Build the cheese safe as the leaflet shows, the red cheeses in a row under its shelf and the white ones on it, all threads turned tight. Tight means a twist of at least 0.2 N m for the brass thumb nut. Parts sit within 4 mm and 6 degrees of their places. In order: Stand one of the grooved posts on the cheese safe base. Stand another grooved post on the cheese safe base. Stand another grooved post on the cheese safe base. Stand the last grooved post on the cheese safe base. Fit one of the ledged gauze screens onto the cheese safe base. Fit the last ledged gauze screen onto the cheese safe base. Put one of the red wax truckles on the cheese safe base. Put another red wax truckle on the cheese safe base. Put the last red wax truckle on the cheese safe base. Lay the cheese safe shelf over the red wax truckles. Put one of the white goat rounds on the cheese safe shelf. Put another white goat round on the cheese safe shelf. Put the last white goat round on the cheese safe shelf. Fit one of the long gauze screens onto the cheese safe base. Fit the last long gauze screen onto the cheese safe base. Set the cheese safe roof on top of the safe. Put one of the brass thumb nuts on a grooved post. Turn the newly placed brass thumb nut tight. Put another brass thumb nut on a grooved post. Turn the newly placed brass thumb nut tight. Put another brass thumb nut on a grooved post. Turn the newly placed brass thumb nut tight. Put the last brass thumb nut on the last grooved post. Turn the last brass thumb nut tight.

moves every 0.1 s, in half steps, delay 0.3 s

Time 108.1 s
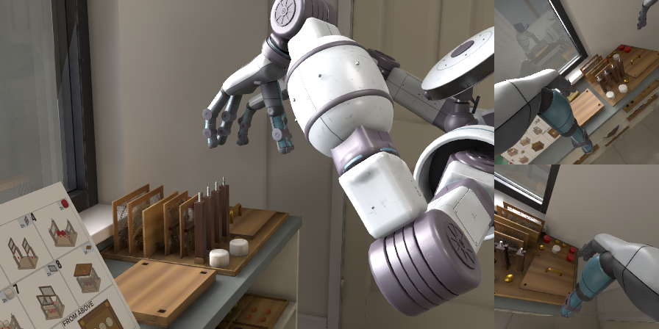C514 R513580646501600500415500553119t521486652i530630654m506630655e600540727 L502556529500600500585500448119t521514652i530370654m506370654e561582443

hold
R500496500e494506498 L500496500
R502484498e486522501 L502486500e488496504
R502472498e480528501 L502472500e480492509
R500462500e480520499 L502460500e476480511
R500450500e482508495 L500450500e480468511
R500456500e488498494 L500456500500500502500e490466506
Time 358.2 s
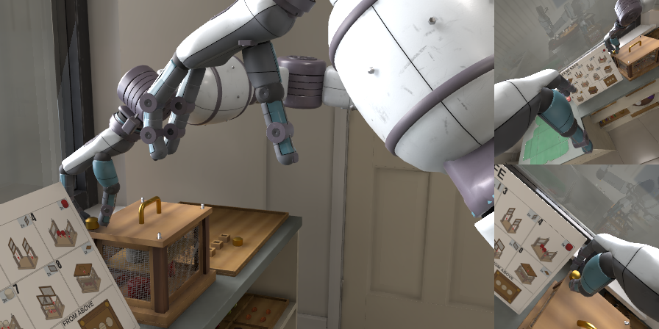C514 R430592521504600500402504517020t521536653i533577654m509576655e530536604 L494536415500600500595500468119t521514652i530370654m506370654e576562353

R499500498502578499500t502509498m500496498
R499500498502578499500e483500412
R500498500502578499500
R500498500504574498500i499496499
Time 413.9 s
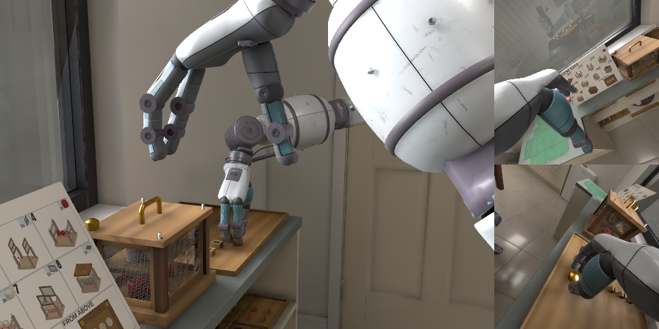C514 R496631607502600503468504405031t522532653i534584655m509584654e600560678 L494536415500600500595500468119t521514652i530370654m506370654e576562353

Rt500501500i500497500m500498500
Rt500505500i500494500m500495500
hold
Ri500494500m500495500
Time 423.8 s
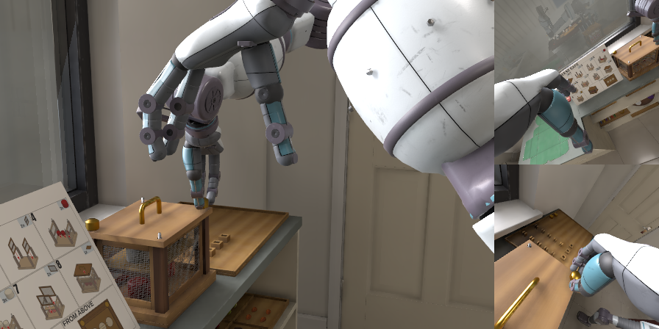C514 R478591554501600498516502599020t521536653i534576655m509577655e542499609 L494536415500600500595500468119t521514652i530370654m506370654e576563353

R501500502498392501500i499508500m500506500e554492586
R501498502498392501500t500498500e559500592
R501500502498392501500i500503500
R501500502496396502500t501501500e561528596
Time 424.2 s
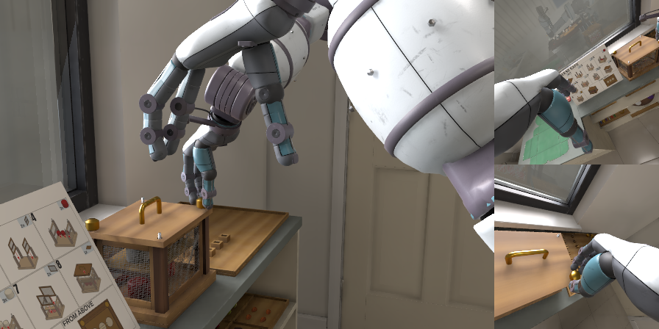C514 R479591554503600499439503579029t521532653i534581655m509582654e552495624 L494536415500600500595500468119t521514652i530370654m506370654e576563353

R501502502496400500500
R501498502496410500500i500499500e551520566
R499500503496420502500e541512548
R498498501496428502500
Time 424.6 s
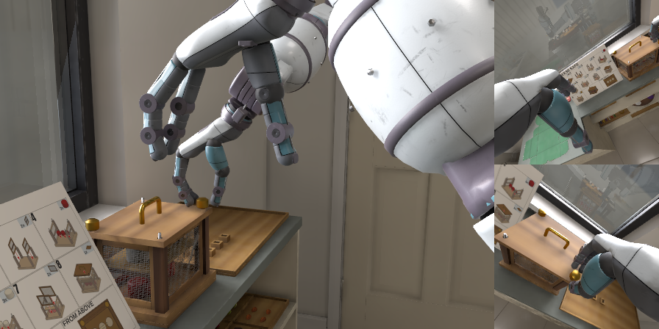C514 R479591554505600502401504514031t521532653i534584655m509584654e564500643 L494536415500600500595500468119t521514652i530370654m506370654e576563353

R498502501496432500500
R498500501497436499500
R498500501497438499500
R496500502497438499500e492592529
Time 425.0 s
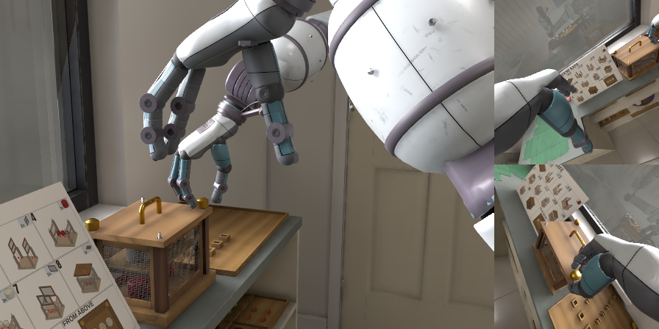C514 R479591554504600503407505464031t521532653i534583655m509584654e569502649 L494536415500600500595500468119t521514652i530370654m506370654e576563353

R498500501497436499500
R499504503497432499500
R498500501497428499500
R499502498498422496500
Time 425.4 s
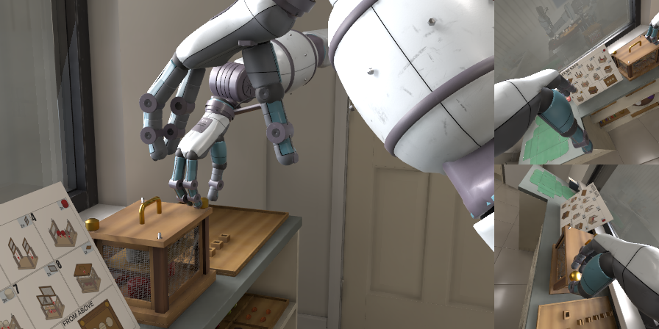C514 R479591554502600504438505422031t521532653i534583655m509584654e569520656 L494536415500600500595500468119t521514652i530370654m506370654e576563353

R499500498500416496500e450552462
R498502496501408497500
R497500497501400497500t500501500i500499500m500499500e430534429
R499502498501406497500t500505500i500496500m500496500
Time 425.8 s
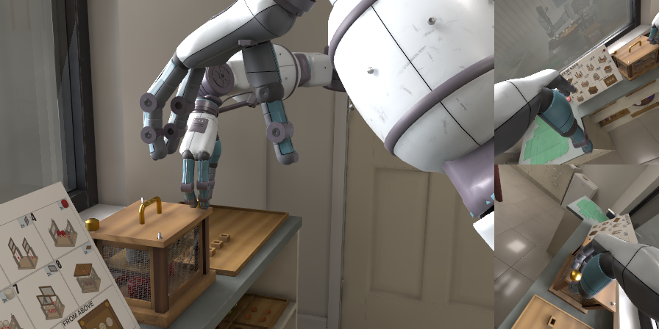C514 R479591555500600504491504400031t521532653i534583655m509584654e561534653 L494536415500600500595500468119t521514652i530370654m506370654e576563353

R499502498501420497500t500506500i500495500m500495500e448510435
R501502497501450497500i500495500m500495500
R501500497501480497500t500505500i500495500m500495500
R503500501501516497500t500500499i500499500m500495500
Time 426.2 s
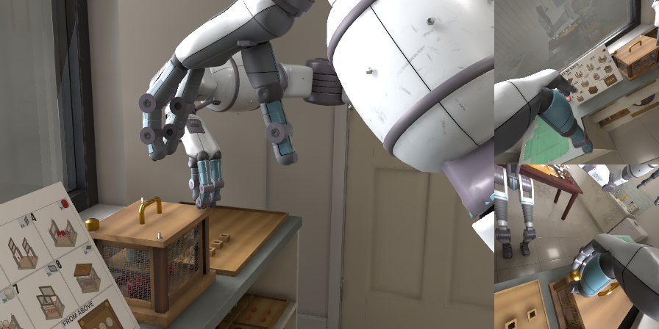C514 R478591554498600502550503413026t522535653i534581655m509581654e551540642 L494536415500600500595500468119t521514652i530370654m506370654e576563353

R501500502501548497500m500495500e524492533
R502500504502576499500t500505499i499498499m500499499
R501500502500596500500t501509499i499496499m500499499e560476568
R501498502498600501500t501512498i499494499m500498498
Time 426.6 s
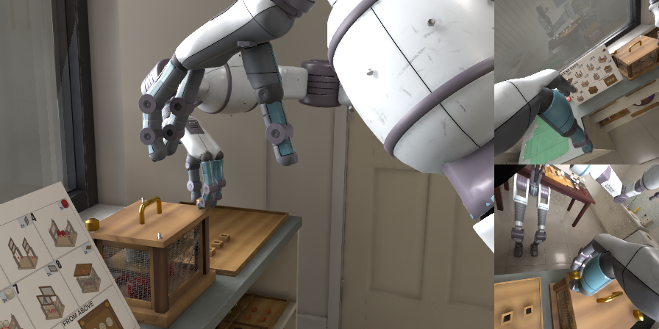C514 R478591554499600503549503413020t521536653i534578655m509576655e550540640 L494536415500600500595500468119t521514652i530370654m506370654e576563353

R503498501498594501500m499496498e561454555
R502498499498586501500t502510497i499493498
R502498499499578503500
R502498499497570503500e535440516
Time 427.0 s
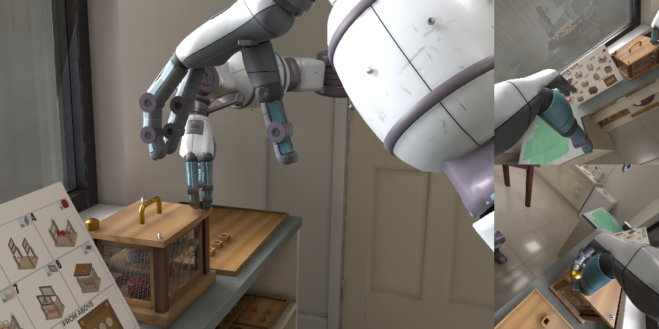C514 R479592555502600505482505402017t520539653i534577655m509576654e562532653 L495536415500600500595500468119t521514652i530370654m506370654e576563353

R502498499497568503500
R502498499498566501500
R502498499500564500500
R499498498501564502500
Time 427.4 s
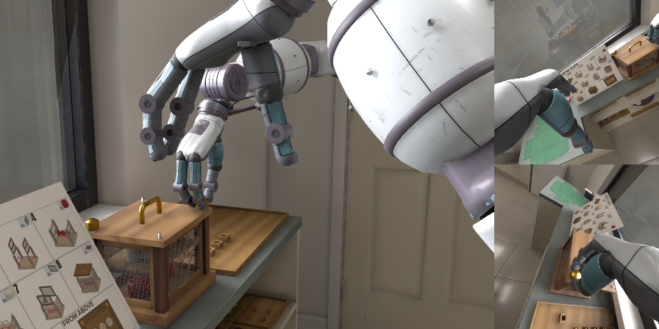C514 R479592554503600504439505421017t520539653i534577655m508576654e568523656 L494536415500600500595500468119t521514652i530370654m506370654e576563353

R499498498501568502500e493470483
R501498497501572502500
R500498500501574502500t504510498e474472463
R500498500501582502500
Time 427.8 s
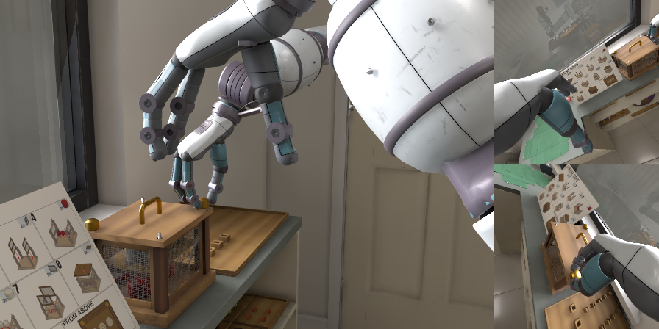C514 R479592555504600502409505458017t520539653i534577655m508576654e570512654 L494536415500600500595500468119t521514652i530370654m506370654e576563353

R501500497502592499500e451466432
R498498496502600499500e442462416
R498498496503606501500
R499500498503608501500e437482403
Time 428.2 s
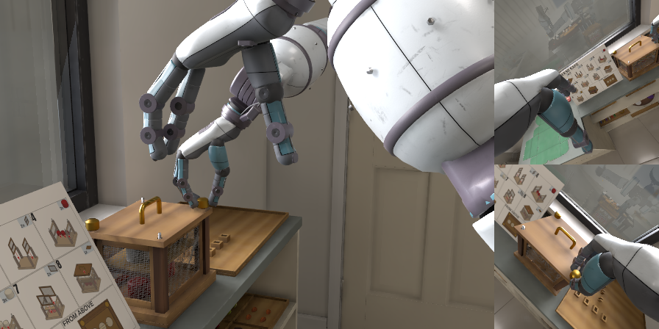C514 R479592555504600499403505524017t521539653i534577655m508576654e562505644 L494536415500600500595500468119t521514652i530370654m506370654e576563353

R499500498504610498500
R499498498504610498500e443500407
R499500498504610498500
R499500498504602498500e459508426
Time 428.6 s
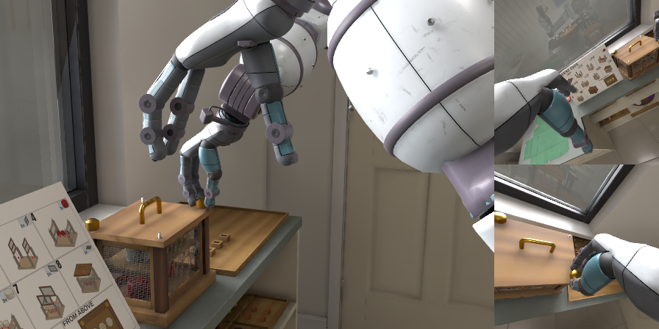C514 R479591554502600496448504585017t521539653i534577655m508575654e550502626 L494536415500600500595500468119t521514652i530370654m506370654e576563353

R499498498503586497500e475486433
R499498498502562499500t501505499i499496499m500499500e488472444
R500496500502530499500t500501500i500499500m500499500
R500496500t500499500i500501500m500501500
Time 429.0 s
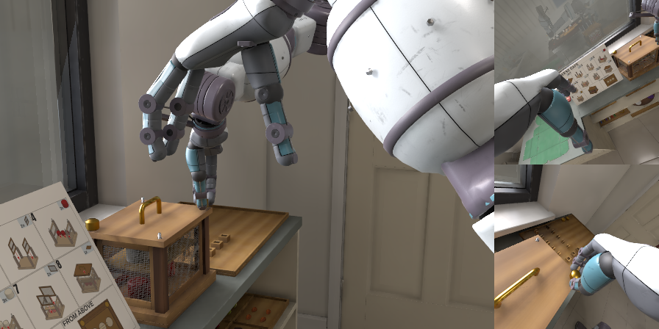C514 R479592554501600497518503598017t521539653i534577655m508575654e542502611 L494536415500600500595500468119t521514652i530370654m506370654e576563353

hold
Rt500499500i500501500m500501500
Ri500501500m500501500
Rt501496500i500505500m500505500
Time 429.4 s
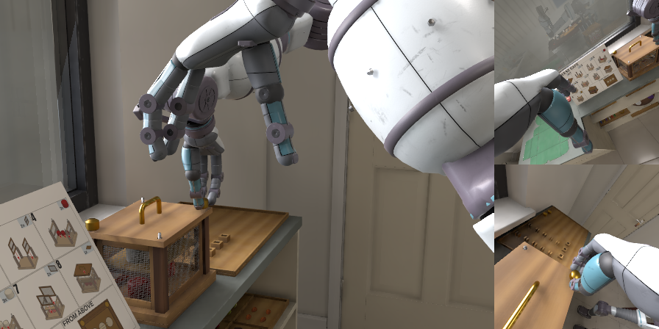C514 R479591554500600497531502595020t521537654i534579655m508577654e541500608 L494536415500600500595500468119t521514652i530370654m506370654e576563353

Rt501495500m500507500
Rm500505500
Rm501502500
R500500500500490500500t500500499
R500500500500464500500i500500499e512486513
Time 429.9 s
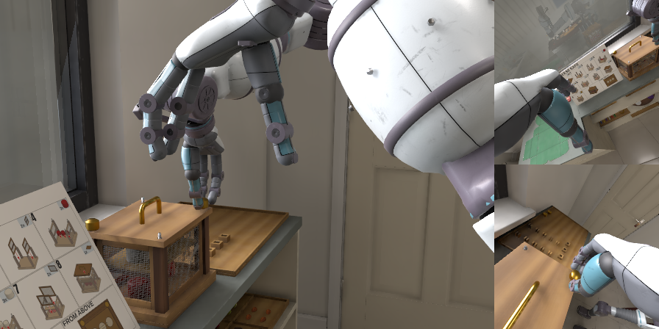C514 R479591554501600497531502595029t522533654i534583655m508582654e541500608 L494536415500600500595500468119t521514652i530370654m506370654e576563353

R500498500500436500500
R503498501498412501500e534472547
R503500501498398501500
R503498503499392503500e550486579
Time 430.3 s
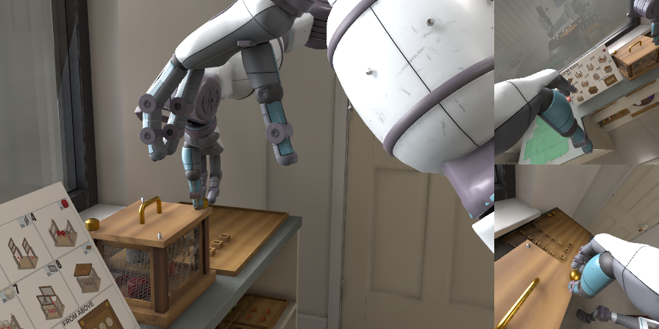C514 R478591554501600498513502599030t522533653i534583655m509583654e544498610 L494536415500600500595500468119t521514652i530370654m506370654e576563353

R502500504498392501500
R501500502498392501500e558508595
R501502502498392501500
R501498502496396502500e562526594
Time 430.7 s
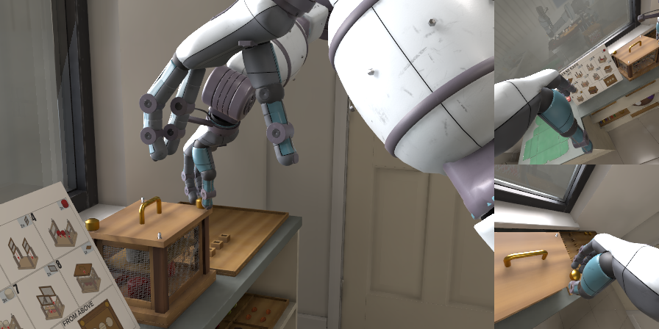C514 R479591554503600499442503582030t522533653i534584654m509583654e553495625 L494536415500600500595500468119t521514652i530370654m506370654e576563353

R501500502496402502500
R499498503496412502500e548518560
R497500503496422500500
R498498501496428500500e527526539
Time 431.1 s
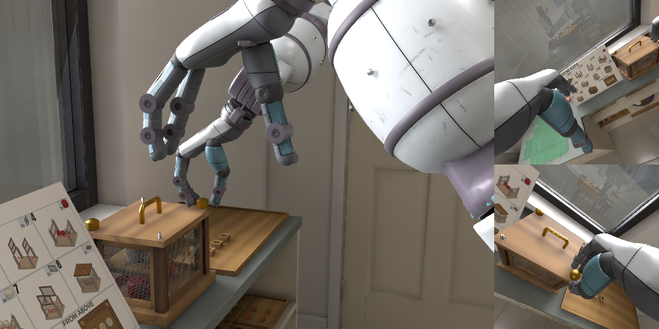C514 R479591554505600501404504526030t522533653i534584654m509583654e562498639 L494536415500600500595500468119t521514652i530370654m506370654e576563353

R498500501496434500500
R496498502496438502500
R498502501498438501500e497574529
R498500501497438499500e491600530
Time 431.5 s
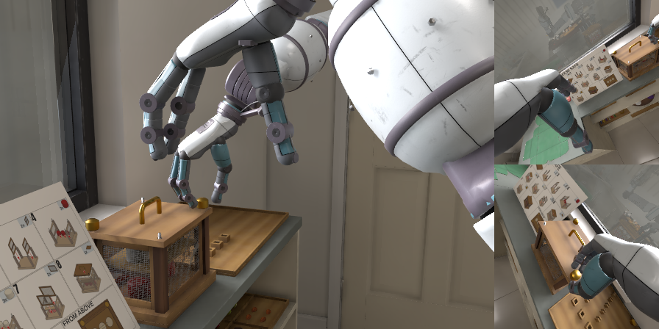C514 R479591554504600503408505461030t522533653i534584654m509583654e570504651 L494536415500600500595500468119t521514652i530370654m506370654e576563353

R496502502497434499500
R497502503499432498500
R498498501499430498500
R499500498499422498500e460558475
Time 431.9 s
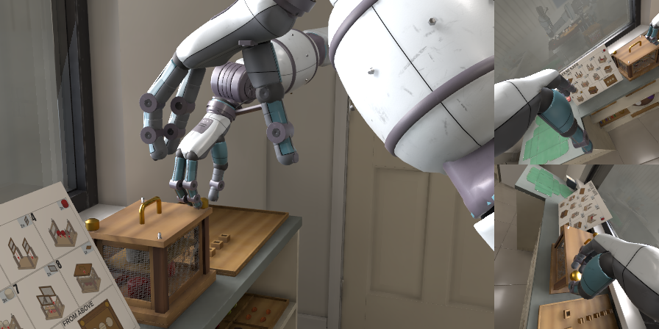C514 R479591554502600504431505428030t522533653i534584654m509583654e569517656 L494536415500600500595500468119t521514652i530370654m506370654e576563353

R499502498499414498500
R497500497499406498500e438540443
R497502497501400497500m500499500
R498502496501408497500t500503500i500496500m500496500e436516427
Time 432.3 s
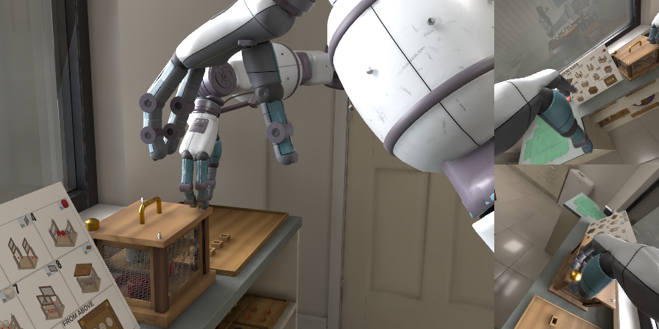C514 R479591555500600504487504401030t522533653i534584654m509583654e561534652 L494536415500600500595500468119t521514652i530370654m506370654e576563353

R500506496503426497500m500496500
R499500498503456497500m500496500
R500498500501486497500t500503500i500496500m500496500
R501500502502522499500m500496500
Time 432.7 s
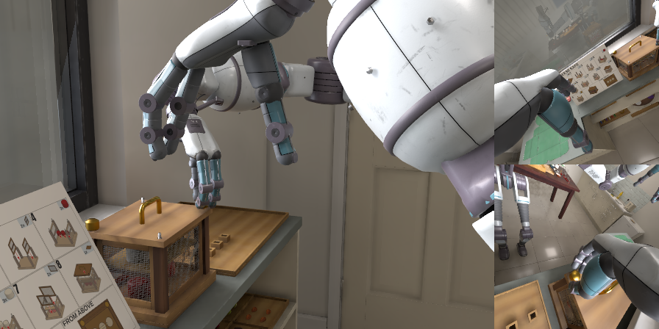C514 R478591554498600502552503415027t522534653i534582654m509581654e549539639 L494536415500600500595500468119t521514652i530370654m506370654e576563353

R502500504502554499500t499503500i500496500m500495500e532492541
R502500504502580499500t500498500i499501500m500495500
R501500502500598500500t500501500i499500500m500499500e566472572
R503500501498600501500t501505499i499499500m499499499
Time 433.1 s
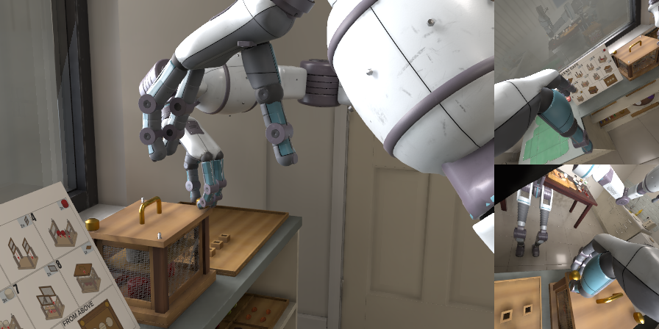C514 R478591554499600502557503418021t522536653i534578654m509577654e548540638 L494536415500600500595500468119t521514652i530370654m506370654e576563353

R503498501498594501500t502510498i500496499m499498498e561456555
R503498501499586503500
R502498499497576503500i499495498m500495498e543442526
R502498499497568503500i499495499
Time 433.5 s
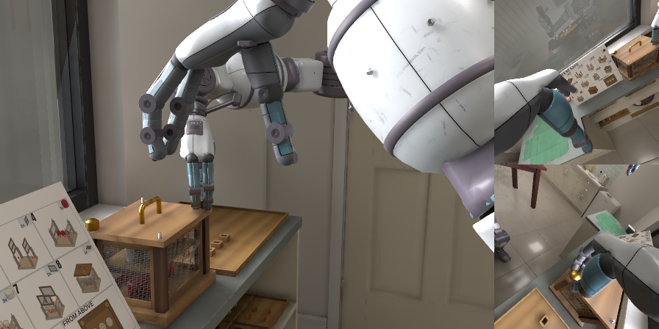C514 R478592554502600505488505401019t521537653i533578655m509576655e562532653 L494536415500600500595500468119t521514652i530370654m506370654e576563353

R502498499498566501500e524430501
R502498499498566501500
R502498499501566502500
R502498499501564502500e498466486
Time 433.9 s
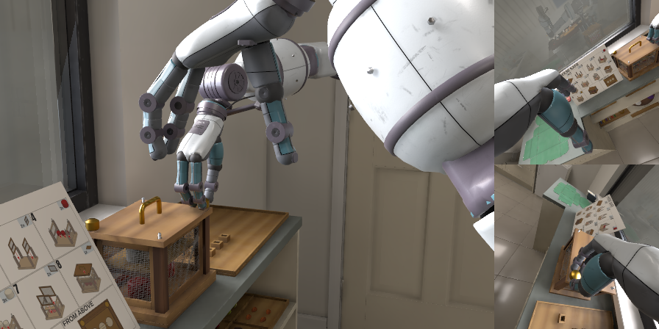C514 R479592555503600504437505422017t521538653i534577654m509575654e569519656 L494536415500600500595500468119t521514652i530370654m506370654e576563353

R499498498501568502500
R499500498501572502500
R501500497501576502500
R501498497502584499500e461468447
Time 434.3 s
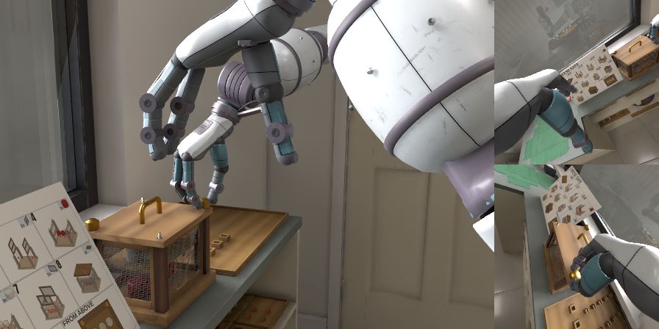C514 R479592555504600502411505455017t521538653i534577655m509575654e570511654 L494536415500600500595500468119t521514652i530370654m506370654e576563353

R499498498502594499500e451458427
R498500496503602501500
R498500496503606501500e438472406
R499500498504608498500
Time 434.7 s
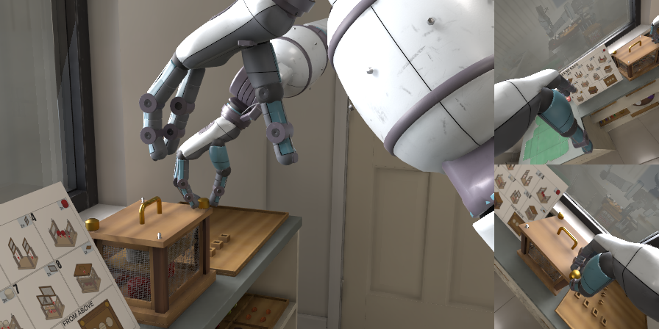C514 R479592555505600500401505510017t521538653i534577655m509574654e564506647 L494536415500600500595500468119t521514652i530370654m506370654e576563353

R499498498504610498500e437498405
R498500496504610498500e444504410
R498500496504610498500
R499498498504600498500e461510430
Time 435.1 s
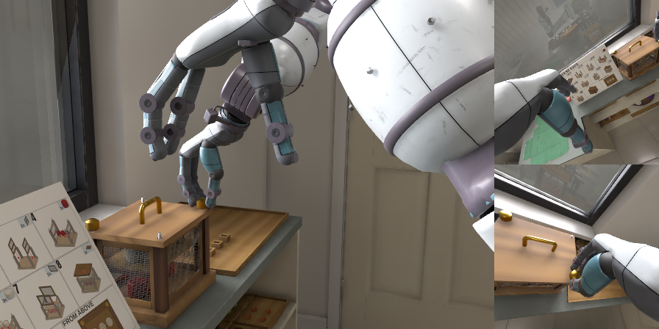C514 R479592554503600496443505582017t521538653i534577655m509574654e550502625 L494536415500600500595500468119t521514652i530370654m506370654e576563353

R499498498504582498500m500497499e477494443
R499498498502554499500t501504499i500498499m500499499e486486456
R499496498502524499500t500499500i500501500m500500499
Rm500501500
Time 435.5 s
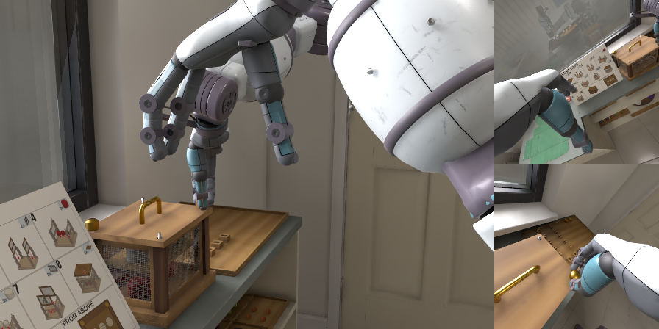C514 R479592554501600497514503599017t521538653i534577655m509574654e542503611 L494536415500600500595500468119t521514652i530370654m506370654e576563353

Rt500499500
Rt500499500i500501500m500501500
Rt500498500i500502500m500501500
Rt500496500i500504500m500504500
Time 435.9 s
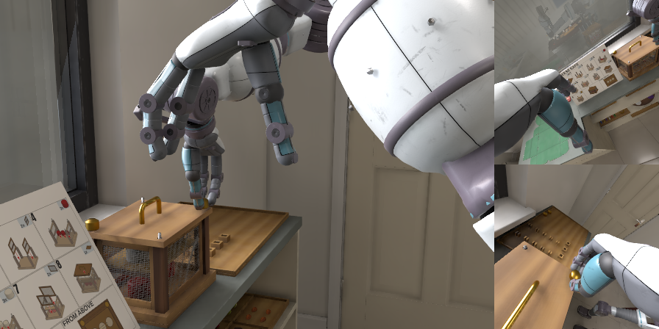C514 R479591554500600498531502595020t521537653i534578655m509576654e541502609 L494536415500600500595500468119t521514652i530370654m506370654e576563353

Rm500504500
Rt500499500
R501500502500494500500i500501500m500504500
R501498502500470500500t501500500
R500496500498442501500e519482525
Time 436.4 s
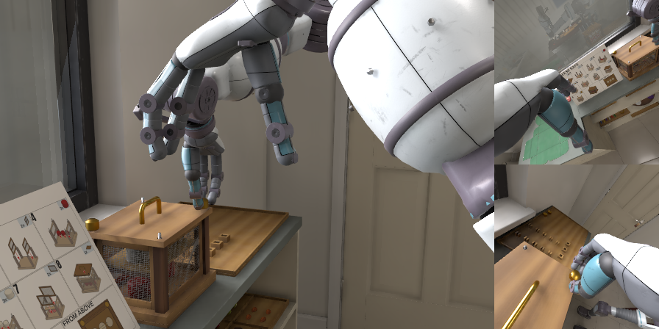C514 R479591553500600498531502595028t521533653i534582655m509580654e541502608 L494536415500600500595500468119t521514652i530370654m506370654e576563353

R501498502498416501500
R503500501500400500500e539478560
R502500504500392500500e548480571
R501498502498392501500
